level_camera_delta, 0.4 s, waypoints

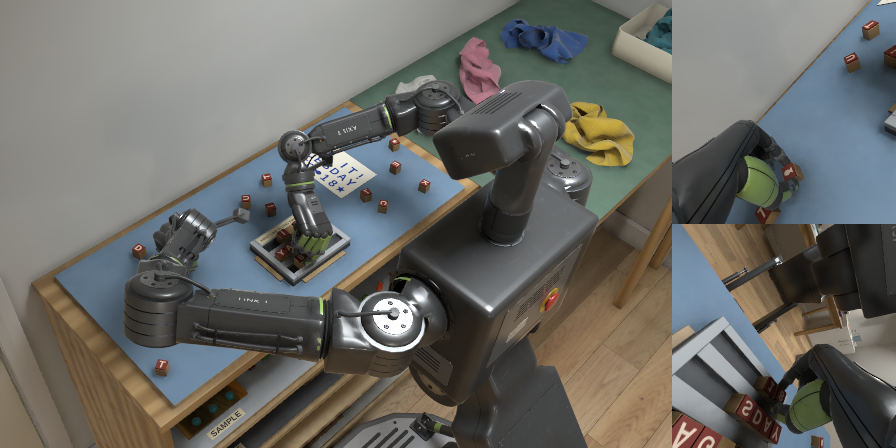R -2 1146 984, -31 90 -31, 71 0 -70, 7, tips 15 31 124, 16 61 125, 7 45 62, -10 43 56, -22 42 51. L -234 1162 977, 0 100 0, 51 1 -86, 8, tips 15 -29 124, 15 -61 126, 7 -43 74, -10 -40 66, -21 -39 60. Base. Camera 1203, 4 73 68, 100 -6 0

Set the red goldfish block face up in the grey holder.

R501505501500500500493t501512496i502489496m500500500r500500500l501499501 L500501500499500500492t501487496i502514495m500500497r500500497l500500497 B500499501
